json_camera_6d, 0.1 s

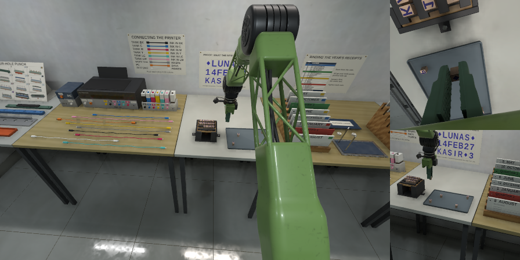R 195 -55 1124, 0 76 65, 7 -64 76, 13. Base. Camera 794, 0 -77 -64
{"arm": {"position": [0.195, -0.055, 1.124], "rotation": [-0.998, -0.042, 0.054, 0.069, -0.644, 0.762], "gripper": 0.013}, "base": [0.000, 0.000, 0.000]}

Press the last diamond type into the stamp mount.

{"arm": {"position": [0.144, -0.056, 1.112], "rotation": [-0.998, -0.044, 0.052, 0.068, -0.642, 0.764], "gripper": 0.000}, "base": [0.000, 0.000, 0.000]}
